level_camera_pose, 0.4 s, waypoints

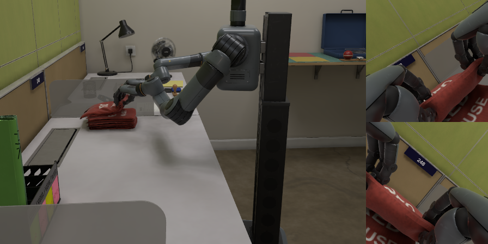R -295 493 2060, -52 85 0, -85 -52 -1, 5, tips 17 37 122, 24 58 125, 6 59 125, -13 52 121. L -298 489 1934, -46 84 27, 80 53 -28, 4, tips 18 -40 121, 25 -61 124, 6 -61 124, -13 -56 121. Base. Camera 1364, 0 29 96, 100 0 0
R426623765448585500415448499005t500500500i500500500m500500500r500500500 L426622733454584527580553472004t500500500i500500500m500500500r500500500 B500500500

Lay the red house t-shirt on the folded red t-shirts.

R430627765447585500415447499000t502517494i499487495m500492497r500499500 L429627733454584527580553472000t501487495i499511496m500505498
